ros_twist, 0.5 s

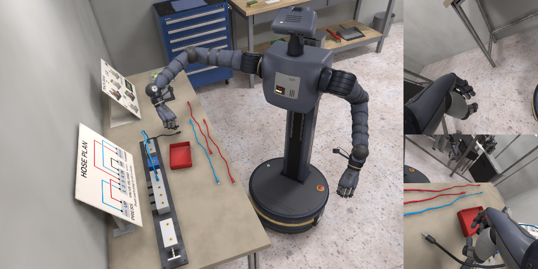R 497 -457 949, 12 -2 -99, 14 99 -1, 11, tips 18 28 106, 17 66 107, 6 43 74, -10 41 66, -22 39 60. L 201 363 659, 0 0 -100, -100 0 0, 15, tips 15 -32 124, 21 -62 125, 4 -62 126, -12 -63 122, -28 -65 109. Base. Camera 1255 518 1936, -53 -53 -66, -61 78 -13

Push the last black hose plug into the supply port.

right_twist: {linear: {x: -0.089, y: -0.065, z: -0.105}, angular: {x: 0.06, y: 0.55, z: 0.15}}
right_gripper: {position: 0.011}
right_thumb: {thumb_x: 0.000, thumb_y: 0.000, thumb_z: 0.000}
right_index: {index_x: 0.000, index_y: 0.000, index_z: 0.000}
right_middle: {middle_x: 0.000, middle_y: 0.000, middle_z: 0.000}
right_ring: {ring_x: 0.000, ring_y: 0.000, ring_z: 0.000}
right_little: {little_x: 0.000, little_y: 0.000, little_z: 0.000}
left_twist: {linear: {x: 0.000, y: 0.000, z: 0.000}, angular: {x: 0.00, y: 0.00, z: 0.00}}
left_gripper: {position: 0.015}
left_thumb: {thumb_x: 0.000, thumb_y: 0.000, thumb_z: 0.000}
left_index: {index_x: 0.000, index_y: 0.000, index_z: 0.000}
left_middle: {middle_x: 0.000, middle_y: 0.000, middle_z: 0.000}
left_ring: {ring_x: 0.000, ring_y: 0.000, ring_z: 0.000}
left_little: {little_x: 0.000, little_y: 0.000, little_z: 0.000}
cmd_vel: {linear: {x: 0.000, y: 0.000}, angular: {z: 0.000}}
